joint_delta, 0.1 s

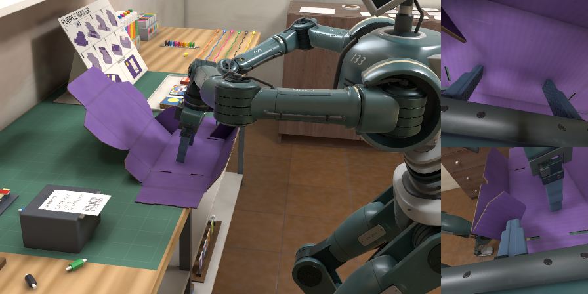R joints 85 56 -102 100 -33 47 -83, 442 -103 37, -6 86 -50, 100 7 0, 0. L joints 91 12 -97 83 -100 80 -107, 516 -1 16, 21 0 -98, -1 100 0, 98. Torso joints 291. Base. Camera 233 1296 615, 13 -90 -41, -99 -16 3

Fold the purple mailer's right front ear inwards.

R543614468586436440598500 L488496488491491493507501 T499 B500500500
